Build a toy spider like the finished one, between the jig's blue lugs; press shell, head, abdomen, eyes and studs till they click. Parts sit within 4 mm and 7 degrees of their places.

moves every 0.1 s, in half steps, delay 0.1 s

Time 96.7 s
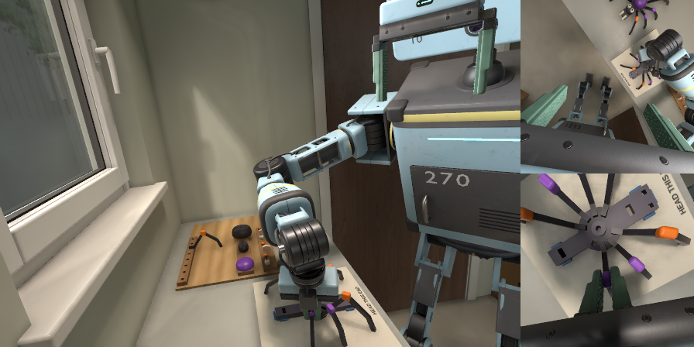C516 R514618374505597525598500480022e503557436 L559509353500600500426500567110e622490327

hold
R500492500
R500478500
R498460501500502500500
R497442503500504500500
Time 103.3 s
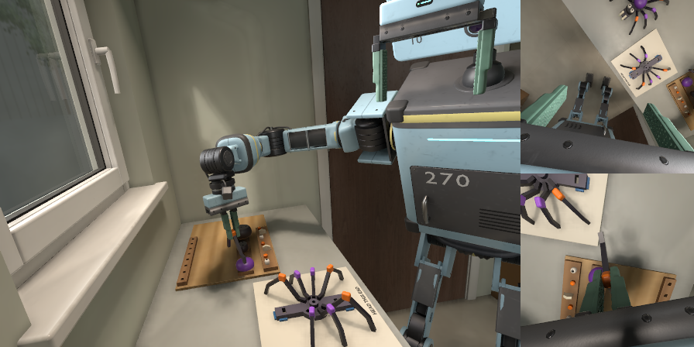C516 R474593419509599490423500436011e505545491 L559509353500600500426500567110e622490327

R562500414499406498500
R562500414500406500500
R560500415498406501500
R558502416498406501500
R558518416500408500500
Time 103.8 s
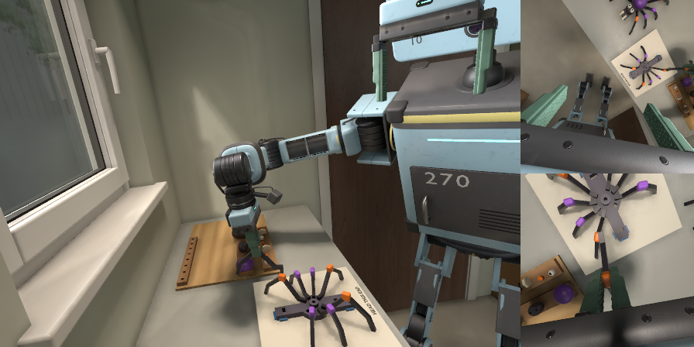C516 R491593395514599500503500400011e499551467 L559509353500600500426500567110e622490327

R555536419500412500500e500518406
R547560433498424501500e507524422
R534574449498442501500e511530444
R521564471500466500500e509524469
R508536488498484501500
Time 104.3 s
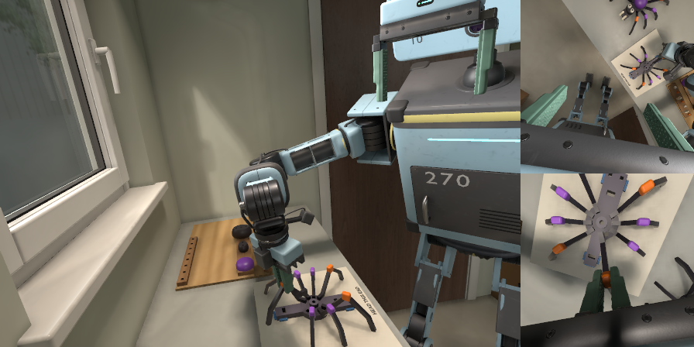C516 R503607377510599510567500426011e501558448 L559509353500600500426500567110e622490327

R501514497
hold
R500500500
hold
hold
R500504500
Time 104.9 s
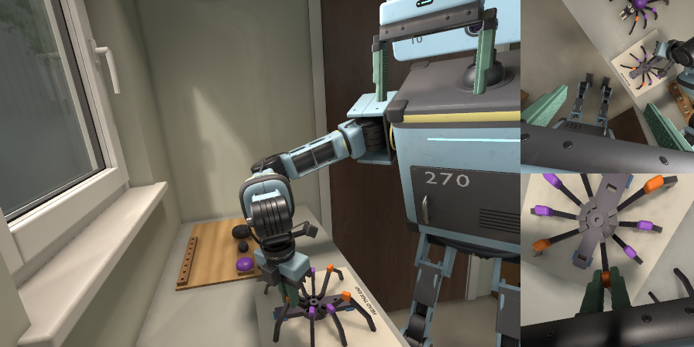C516 R504610376509599509570500429011e501559448 L559509353500600500426500567110e622490327

R500510500
R500512500
R500510500
R500510500
R500510500
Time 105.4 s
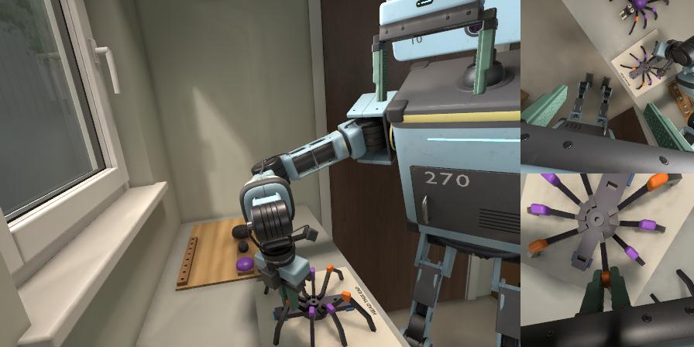C516 R504613376509599510570500429011e501560448 L559509353500600500426500567110e622490327

R502510499
R502508499
R502506499
R500504500
hold
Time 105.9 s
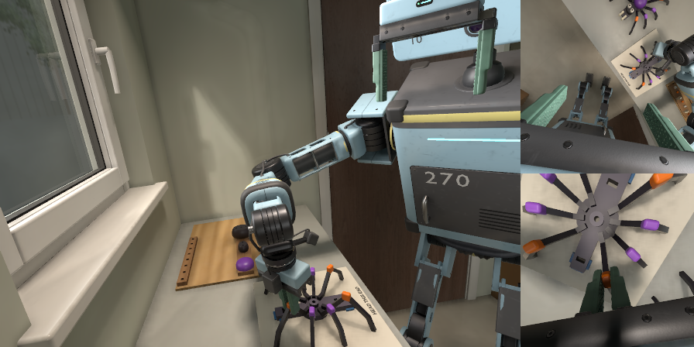C516 R504615376509599510570500429011e502561448 L559509353500600500426500567110e622490327

hold
R500502500500500500511
R500500500
hold
hold
R500492500
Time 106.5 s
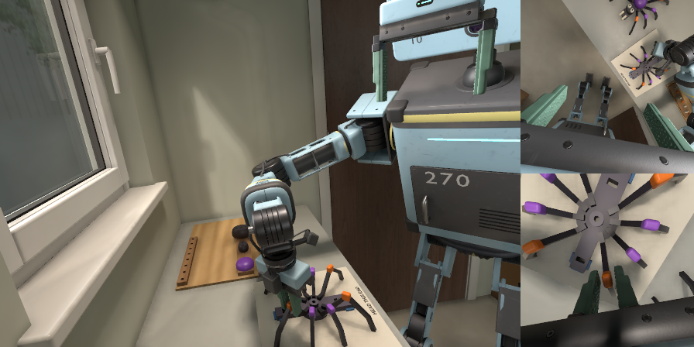C516 R504615376509599510570500429022e502561448 L559509353500600500426500567110e622490327

R500476500
R500464500
R498460501500502500500
R494468511500512500500
R487486527500528500500
